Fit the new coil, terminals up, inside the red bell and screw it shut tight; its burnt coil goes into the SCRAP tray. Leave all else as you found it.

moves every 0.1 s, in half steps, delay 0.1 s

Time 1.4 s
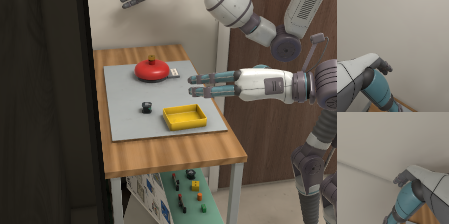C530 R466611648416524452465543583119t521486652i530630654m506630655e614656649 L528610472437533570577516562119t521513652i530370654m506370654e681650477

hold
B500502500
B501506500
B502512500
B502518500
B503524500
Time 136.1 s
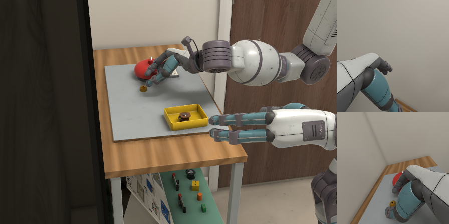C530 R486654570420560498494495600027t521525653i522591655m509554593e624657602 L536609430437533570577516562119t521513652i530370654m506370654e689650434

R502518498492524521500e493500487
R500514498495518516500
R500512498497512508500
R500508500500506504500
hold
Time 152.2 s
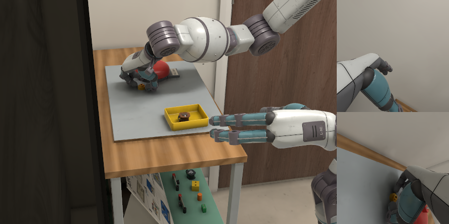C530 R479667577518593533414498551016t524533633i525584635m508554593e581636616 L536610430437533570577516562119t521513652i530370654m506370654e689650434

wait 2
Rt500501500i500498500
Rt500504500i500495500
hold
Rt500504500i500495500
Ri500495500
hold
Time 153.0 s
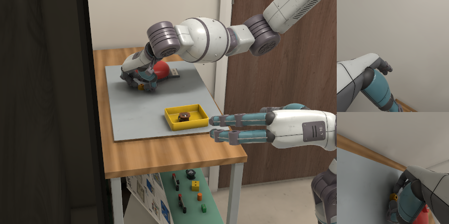C530 R479667578517593533414498551010t524537633i526579635m508554593e581636616 L536610430437533570577516562119t521513652i530370654m506370654e689650434

Rt500498499i500499499
Rt501500499i501498499m500500498
Rt501503498i501496498m500499496
hold
Rt500505499i500495499m500500496
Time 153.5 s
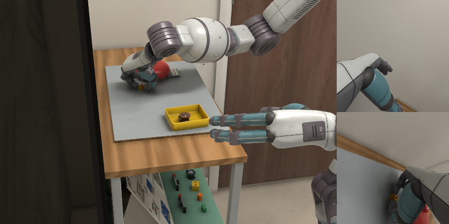C530 R479667577517593533414498551008t524537632i527577634m509554590e581636616 L536610430437533570577516562119t521513652i530370654m506370654e689650434

Rt500503499i500497499m500500496
Rt500501500i500498500m500500496
Rm500500496
hold
Rm500501498
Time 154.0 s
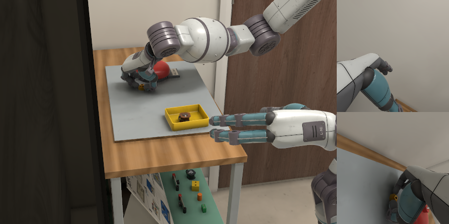C530 R479667577517593533414498551008t524537633i526577635m509554584e581636616 L536610430437533570577516562119t521513652i530370654m506370654e689650434

hold
R500500500
R500498500
R500492502t500503499m500500501
R500490502
R500492500
Ri500498499
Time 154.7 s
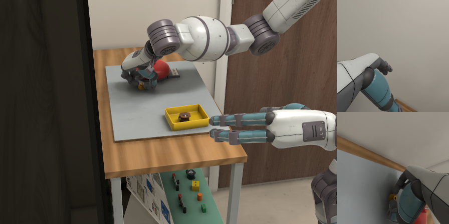C530 R479666578517593533414498551008t524537633i526576635m509555584e581636616 L536609430437533570577516562119t521513652i530370654m506370654e689650434

hold
hold
R500500500494500502500
R500500498486502505500
R504498498481504507500
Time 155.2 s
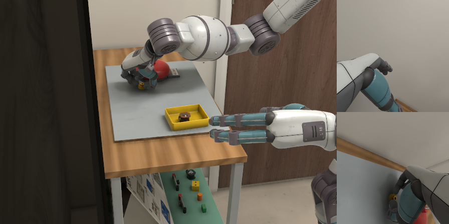C530 R479665577516594530414499551008t524537633i526576635m509555584e581636616 L536610430437533570577516562119t521513652i530370654m506370654e689650434

R506498496479506510500
R507498493479506514500
R507498493477506514500
R507498491477506516500
R507498489475506516500
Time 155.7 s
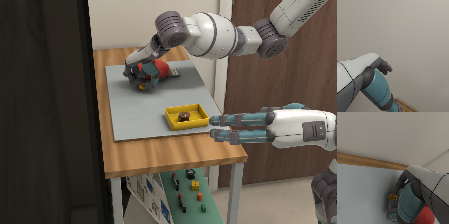C530 R479665575506599509417500555008t524537633i526576635m509555584e589640618 L536610430437533570577516562119t521513652i530370654m506370654e689650434

R509500487472506518500e545520510
R509498487472508520500
R509500487472508520500t501503499i500497499
R509500485472508522500
R511500485472508522500
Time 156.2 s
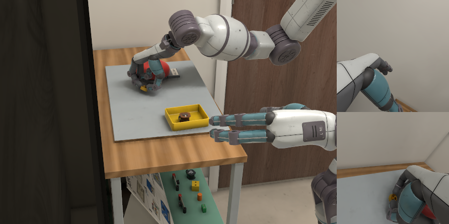C530 R481665569489598484420500560008t524537633i526576635m509555584e601646619 L536610430437533570577516562119t521513652i530370654m506370654e689650434

R511502485472506522500m500500499
R509502485472506524500
R509504485472508524500
R511504485472508522500t500504499m500500499e563520489
R509504485474508522500t501505499i501496499m500500498e561518489
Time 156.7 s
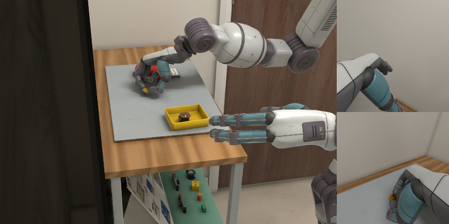C530 R483664564467586461424500565008t524537633i526576635m509555583e618653617 L536610430437533570577516562119t521513652i530370654m506370654e689650434

R507504487476508524500t501505498m500501497
R507504489476508522500t501506498i501495498m500501497
R509504489478506520500
R507504491480506520500t500505498
R507506491480506520500t501506498m500500499e546510476
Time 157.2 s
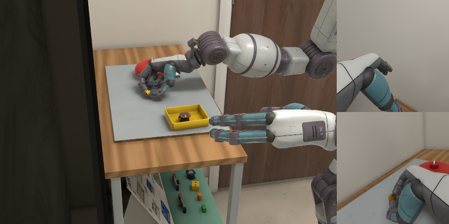C530 R484665559448566446428500570008t524537634i527576635m509556579e636657610 L536609430437533570577516562119t521513652i530370654m506370654e689650434

R505506492482506519500e535504491
R502502494485504515500t501505498e524500500
R500502496487504513500t500503498i500497499e518500499
Ri500498499m500499502
Rm500499503
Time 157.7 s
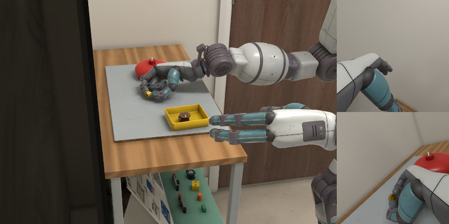C530 R484665558438552441431500572008t524537634i526576635m509556579e642658609 L536610430437533570577516562119t521513652i530370654m506370654e689650434

R500496500m500499504
hold
R502500500500498500500
R502502498498492502500
R502502498496488506500
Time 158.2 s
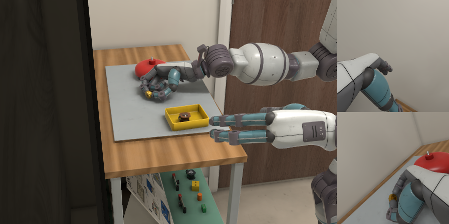C530 R484665557439551440430500572008t524537633i526576635m509555583e643658610 L536610430437533570577516562119t521513652i530370654m506370654e689650434

R504504498494484505500
R504504496494484504500
R502504498
R500504500500496502500
hold
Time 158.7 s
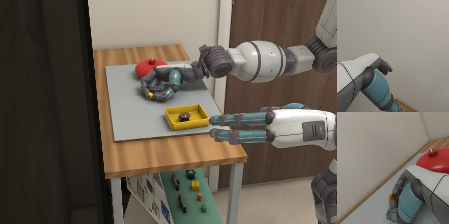C530 R485666556444547432423500563008t524537633i526576635m509555583e642655620 L536609430437533570577516562119t521513652i530370654m506370654e689650434

R500500500500500500500t501504499i501497499m500500499
Ri501496498m500501498
R500500500t501505498i501495498m500501497
Rt500504498i500496498m500500498
R500502500t500501500i500499500m500499501
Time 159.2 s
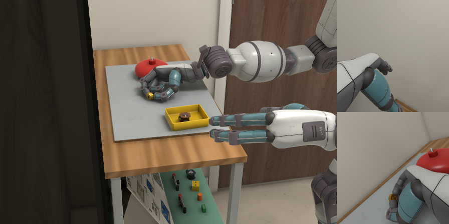C530 R485666556444547432423500563008t524537634i527576635m508556580e642655621 L536610430437533570577516562119t521513652i530370654m506370654e689650434

Rt500499500i500501500
hold
R500502500498500500500t500499500i500502500
Rt500498500i500502500
Rt500497500i500504500
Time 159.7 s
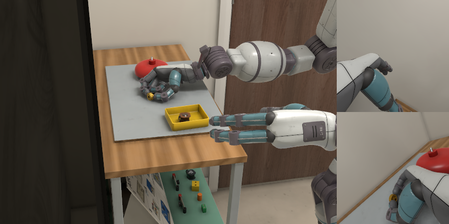C530 R486666556444547432423500563009t524536634i527577635m508555582e642655620 L536610430437533570577516562119t521513652i530370654m506370654e689650434

R500500500t500494500i499507500m500500503
R500498500500502500500t500493500i499509500m500501506
R500494500504502498500t500495500m500501508
R500486500506500495500i499503500m500501508
R498480500511500489500m500500508
